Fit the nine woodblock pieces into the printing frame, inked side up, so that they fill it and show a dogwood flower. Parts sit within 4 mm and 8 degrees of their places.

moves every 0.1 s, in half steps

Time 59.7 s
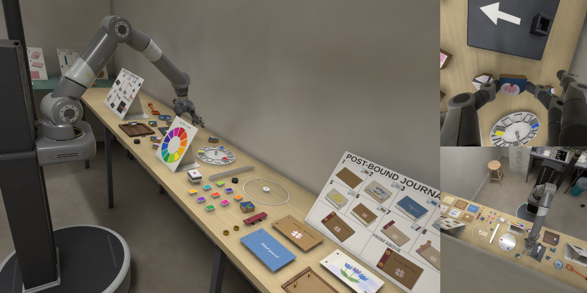C524 R469638617517597517580476556046t500463676i530594676m500532678r470594676e397514551

R433492519521540498500
R435494520521540500500
R435494522520540504500
R437494520519540508500
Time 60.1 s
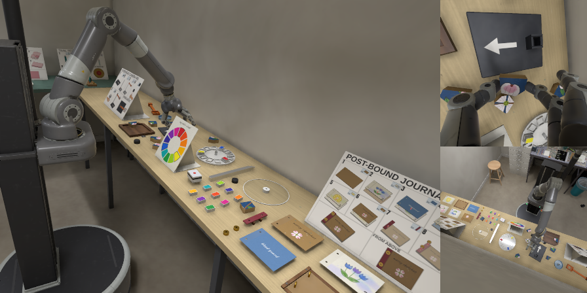C524 R454637622524594526592470524046t500463676i530594676m500532678r470594676e385509549

R437496520517540514500
R437496522512540516500
R439494521507540517500
R437494522505542518500
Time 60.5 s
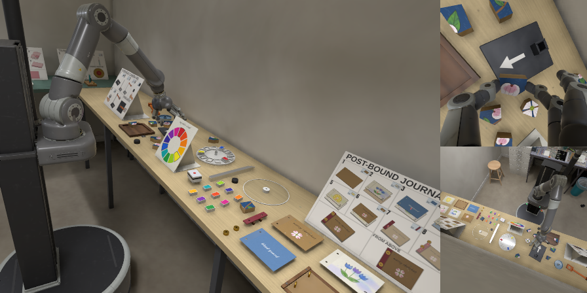C524 R440635627522593528598479492046t500463676i530594676m500532678r470594676e376507550

R438494523500542521500
R438494523495540522500
R438496523490540518500
R438496523486540517500
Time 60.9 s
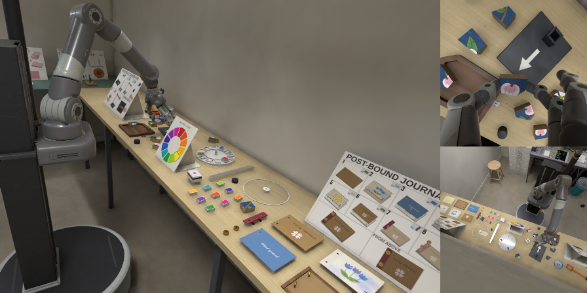C524 R427634632516597520592493461046t500463676i530594676m500532678r470594676e368508555

R437498527485538516500
R435500526481538515500
R435502526480538511500
R435508526481534507500
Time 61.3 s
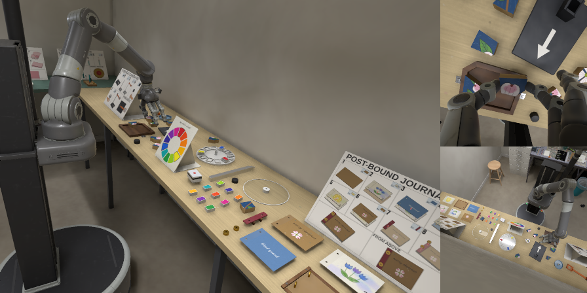C524 R412634637509600503577495436046t500463676i530594676m500532678r470594676e360514564

R447520521484528505500
R467532513489522503500
R484534505494514500500
R493526502
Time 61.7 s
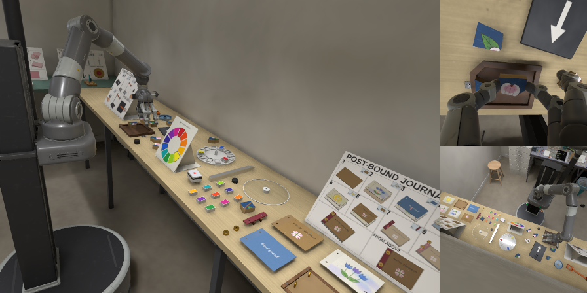C524 R404640640507600493564490424046t500463676i530594676m500532678r470594676e356521572

R497516501
hold
R501502498
hold
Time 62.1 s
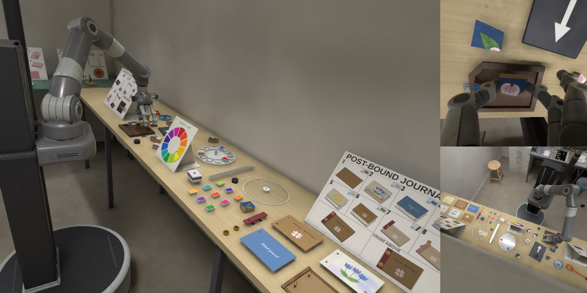C524 R403642640506600493564490424046t500463676i530594676m500532678r470594676e356522573

hold
hold
R498506499501500503500
R499510497503500503500
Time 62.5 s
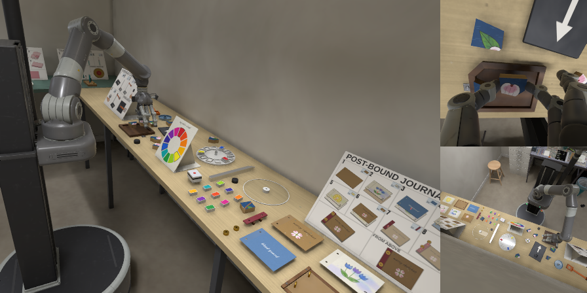C524 R403643640505600493565491424046t500463676i530594676m500532678r470594676e356522573

R501514498
R499516497
R498516499
R500514500
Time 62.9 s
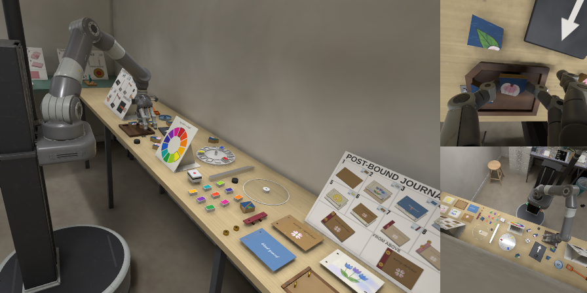C524 R403647640505600494565492424046t500463676i530594676m500532678r470594676e357523573

R502510501
R500508500
R501508503
R503508503
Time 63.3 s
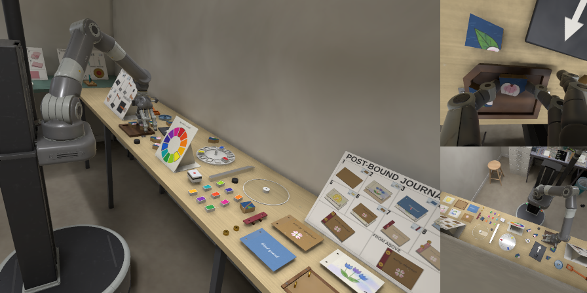C524 R403649640505600494565492424046t500463676i530594676m500532678r470594676e357524575

R504506501
R502504501
R500502500
hold
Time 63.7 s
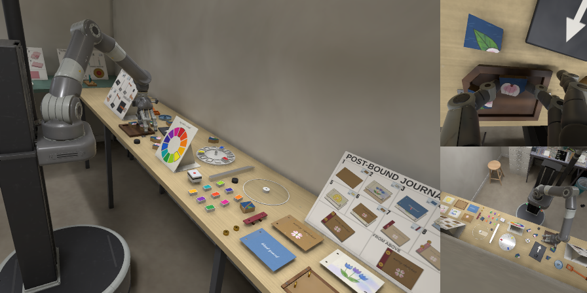C524 R404650640505600494565492424046t500463676i530594676m500532678r470594676e357524575

hold
Rt500508499m500490498
Rt500503499m500496499
Rt500499500m500501500
Rt500498500m500502500
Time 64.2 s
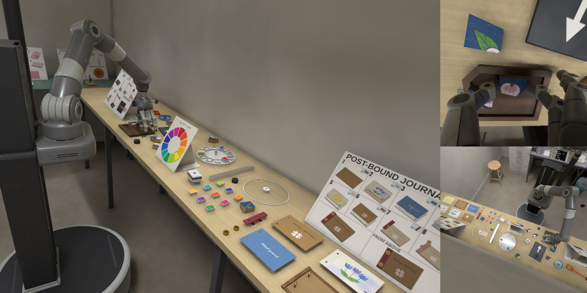C524 R404650640505600494565492424047t500462676i530594676m500533678r470594676e357524575

Rt500497500m500503500
Rt500496500m500503500
Ri500504498m500504500r500504498
Rt500499500i500513494r500512494
Ri500520489r500516491
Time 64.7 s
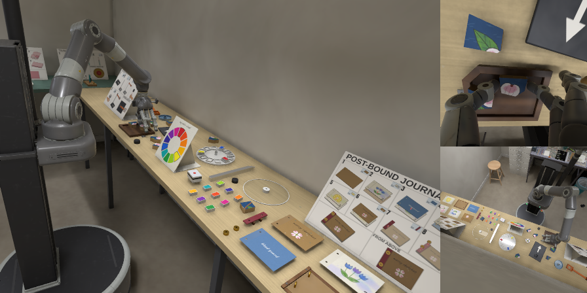C524 R404650640505600494565492424056t500459676i530602673m500538678r470600673e357524575

Ri500520488r500521488
Ri500515490r500514491
Ri500511491r500510493
Ri500507494r500509493
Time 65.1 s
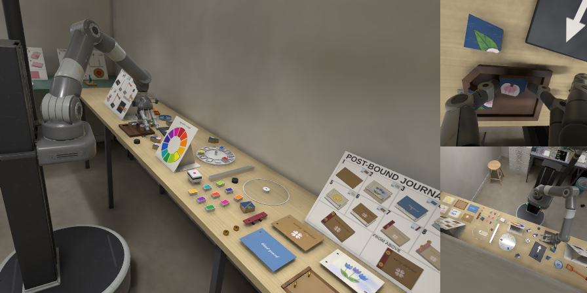C524 R404650640505600494565492424056t500459676i530620661m500539678r470617663e357524575

Rt500498500i500505496m500502500
R501492498
R501482498i500504496
R500468500t500499500
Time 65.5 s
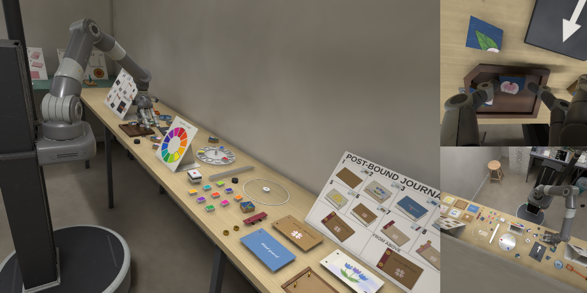C524 R404647640505600494565492424059t500458676i530624658m500540678r470624657e357523574

R506454500
R533436496504496499500
R560426487511492497500
R583426476516488495500
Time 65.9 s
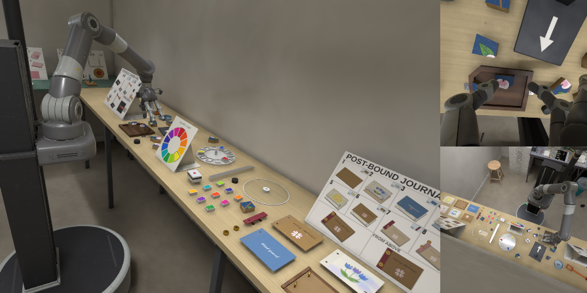C524 R413633638507600501568496427059t500458676i530625657m500540678r470624657e359517567

R593436464518486491500
R594446454518486489500
R594452447521486486500
R594458441520486481500
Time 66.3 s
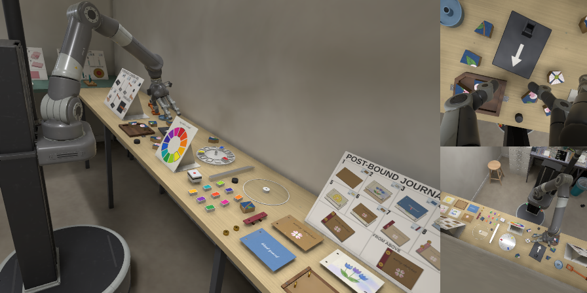C524 R434621628516597517575499434059t500458676i530625657m500540678r470624657e366507553

R591464436519486479500
R590468434515486478500
R589472429514486475500
R588476427511486472500
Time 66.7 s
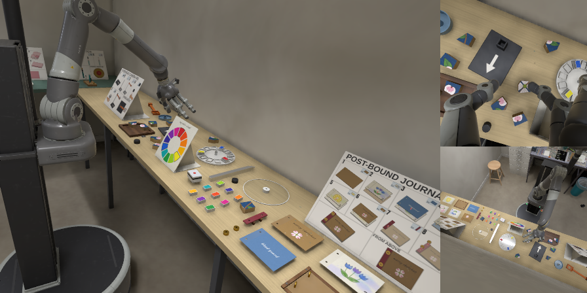C524 R454614614530591530582492443059t500458676i530625657m500540678r470624657e371501537

R584478424507488471500
R584480424503488470500
R583484421501488469500
R579488420496490472500
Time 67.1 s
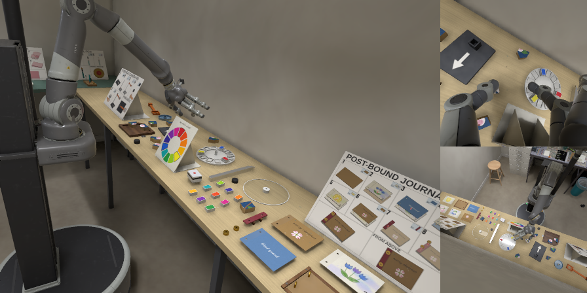C524 R473610596546581536584475451059t500458676i530625657m500540678r470624657e373498527

R577490419494490473500
R577490421489490474500
R576492417484492476500
R575494414481492481500e520504496
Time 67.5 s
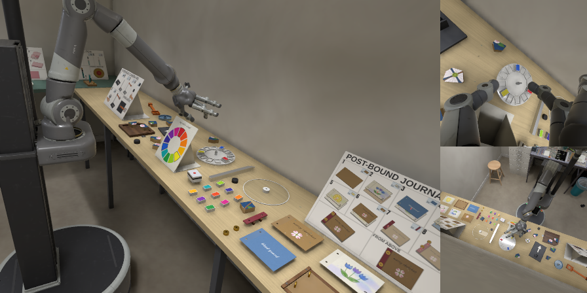C524 R490608579557575532581455461059t500458676i530625657m500540678r470624657e377498521

R577496413478492485500e525506501
R576498411476492488500e531508501
R575500406475492492500
R573502406474490496500
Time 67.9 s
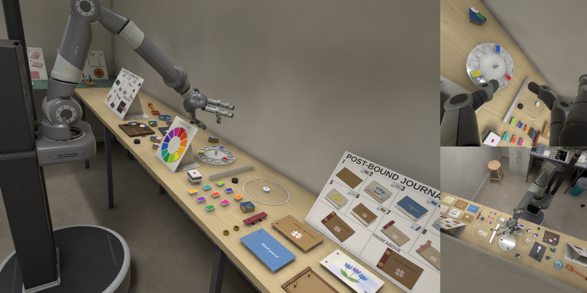C524 R506607558561576523579444476059t500458676i530625657m500540678r470624657e384499521

R571502405471490499500
R570504404472490504500
R568506404474490509500
R566510401475490513500
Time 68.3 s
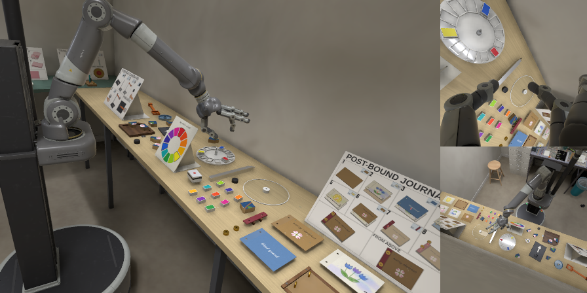C524 R521609537555582512583445495059t500458676i530625657m500540678r470624657e395503522

R564512401476490516500
R561512399480488517500
R559514397481488519500
R557518396485488522500
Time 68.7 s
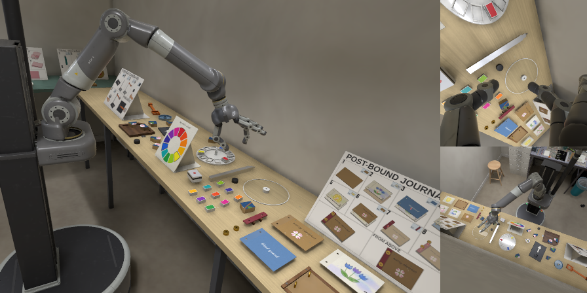C524 R534612514542591503590458511059t500458676i530625657m500540678r470624657e412511520

R555522398488486524500
R550526394491486522500
R544530392493486521500
R538538392495486522500
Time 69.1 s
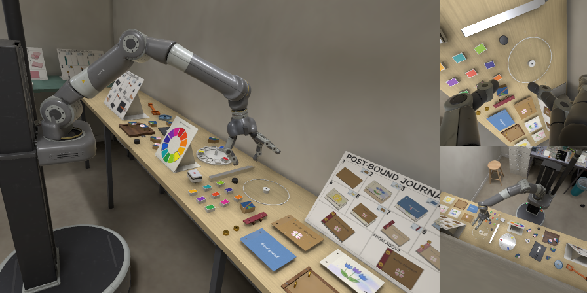C524 R544618491524597501594476524059t500458676i530625657m500540678r470624657e431526511

R534542391500488521500
R526548397501488517500
R515552406502490513500
R505552430501492509500
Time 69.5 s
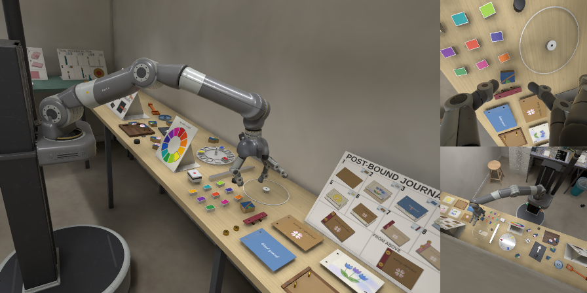C524 R548629469511599503594488532059t500458676i530625657m500540678r470624657e445547496

R500550454501494504500
R497540476
R499526491500498500500
R499512497
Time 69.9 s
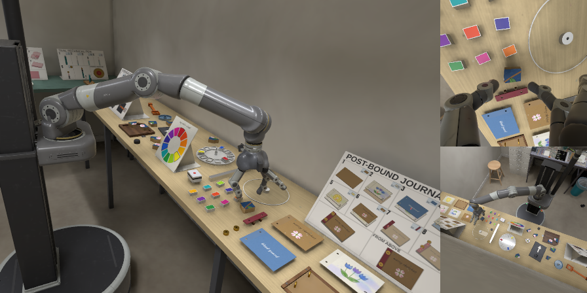C524 R548637464509599504593490534059t500458676i530625657m500540678r470624657e448554491

R500504500
hold
hold
R502500501
hold
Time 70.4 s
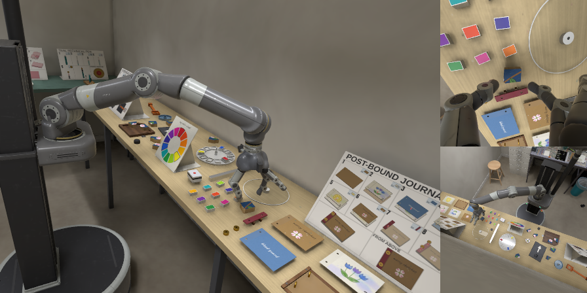C524 R548637464510599504593490534059t500458676i530625657m500540678r470624657e448554491

R499500502
hold
hold
R502506501
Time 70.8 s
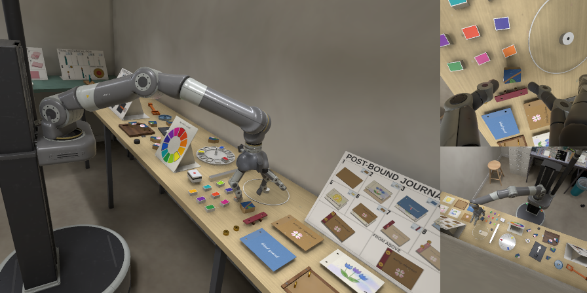C524 R548637465510599504593490534059t500458676i530625657m500540678r470624657e448554491

R502514501
R504524501
R503532503
R500526500
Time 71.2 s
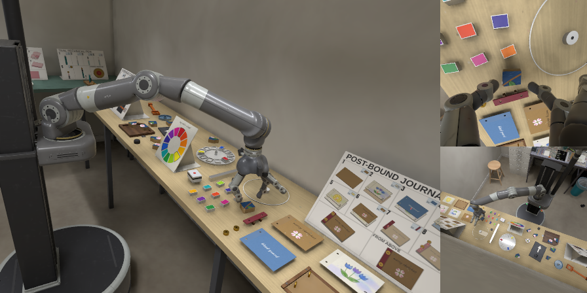C524 R549642465509599504593490534059t500458676i530625657m500540678r470624657e449556491

hold
R500498500
hold
hold
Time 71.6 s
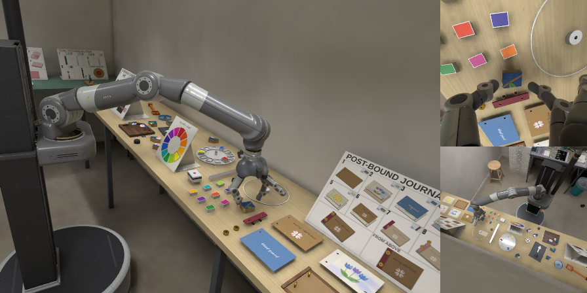C524 R549644465510599504593490534059t500458676i530625657m500540678r470624657e449557491

R500504500
R500508500
R500512500
R500510500
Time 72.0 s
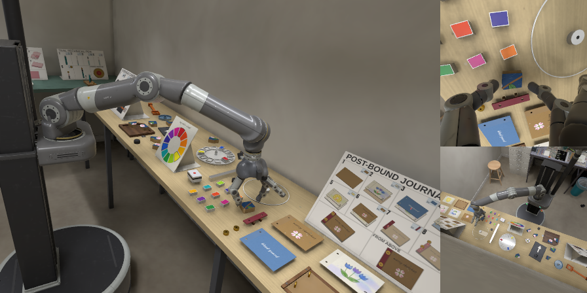C524 R549645465509599504593490534059t500458676i530625657m500540678r470624657e450557491

R500510500
R500512500
R500512500
R498512499
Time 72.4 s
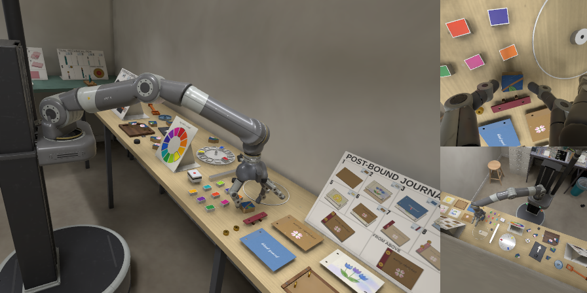C524 R549648465510599504593490534059t500458676i530625657m500540678r470624657e450558491

R498512499
R500510500
R500510500
R500510500
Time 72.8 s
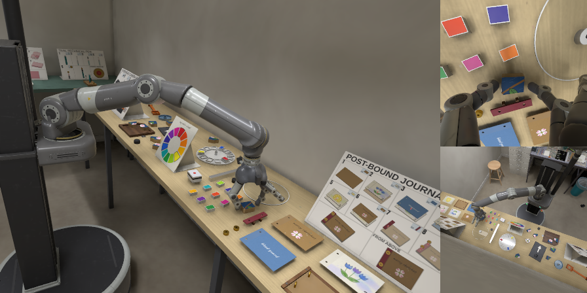C524 R549650465509599504593490534059t500458676i530625657m500540678r470624657e450559491

R500508500
R500504500
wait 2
Rt500506500m500494500
Rt500512500m500488500
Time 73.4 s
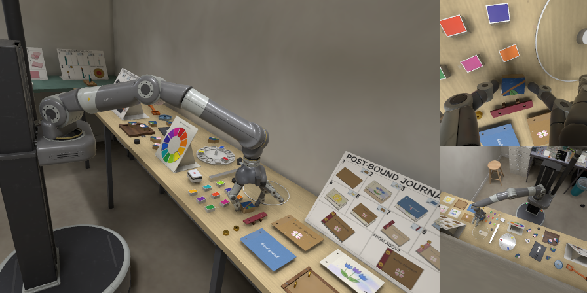C524 R549651465509600504593490534058t500458676i530625657m500540678r470624657e450560491

Rm500488500
Rt500512500m500488500
Rt500501499m500498499
R501502503t500503499i500497503m500492498r500497502
